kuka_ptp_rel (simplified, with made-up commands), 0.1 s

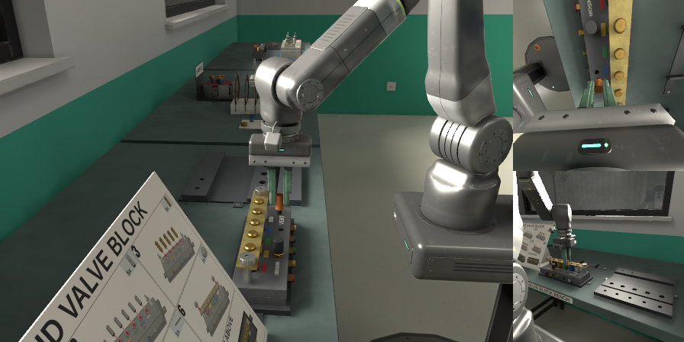R joints -29 27 101 0 52 120, 444 140 933, 0 -1 -100, 100 -1 0, 14. Torso joints 432. Base. Camera 413 902 1316, 9 -91 -40, -100 -9 -1

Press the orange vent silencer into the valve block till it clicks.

PTP_REL {A1 -0.20, A2 0.80, A3 0.42, A4 0.00, A5 -1.23, A6 0.20}
GRIP(0.4)
